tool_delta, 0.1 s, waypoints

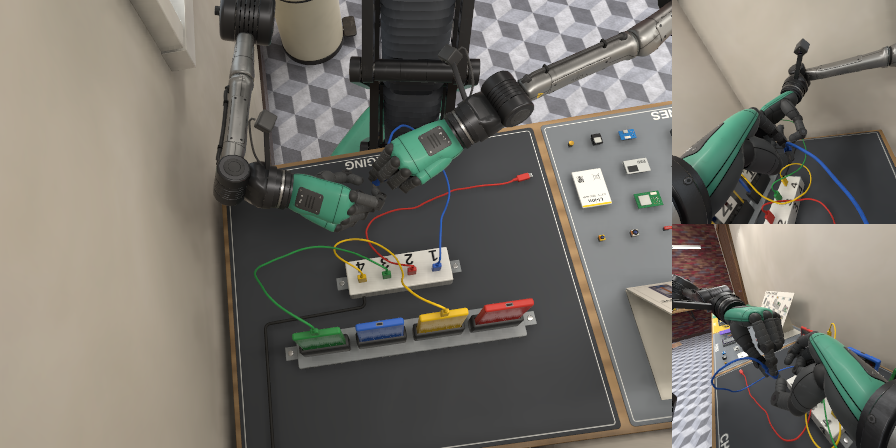R -24 812 368, 64 65 41, 70 -27 -66, 13, tips 18 27 107, 18 66 108, 6 43 74, -10 40 66, -22 39 59. L -10 803 384, -56 82 -10, 67 53 53, 0, tips 15 -37 125, 16 -54 126, 6 -45 62, -10 -42 56, -22 -41 51. Base. Camera 1021, -9 93 35, 100 10 0

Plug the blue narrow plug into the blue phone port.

R475517457492488501499t500500500i500500500m500500501r500500500l501500499 L487492502499500490500t502490496i502511496m500500500r500499499l500500500 B500500500
